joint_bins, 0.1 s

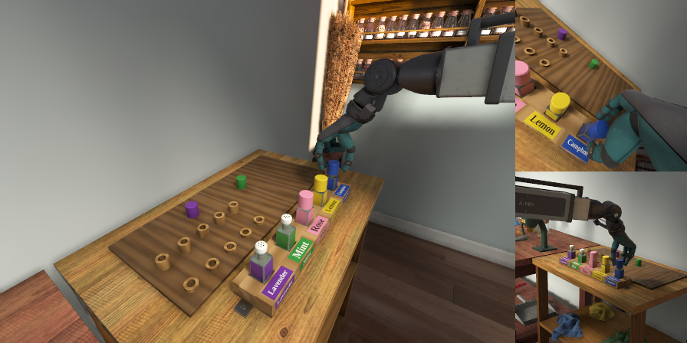R joints 17 82 45 8 -56 -15, 622 -144 96, -17 2 -99, 98 -8 -17, 42, tips 15 19 122, 24 76 123, 6 76 122, -8 32 78, -18 32 70. Torso joints 684. Camera 498 428 367, 47 -75 -46, -85 -52 -2

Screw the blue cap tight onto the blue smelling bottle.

133 128 138 147 112 78 115 128 128 128 128 128 128 128 128 128 128 128 128 128 128 128 128
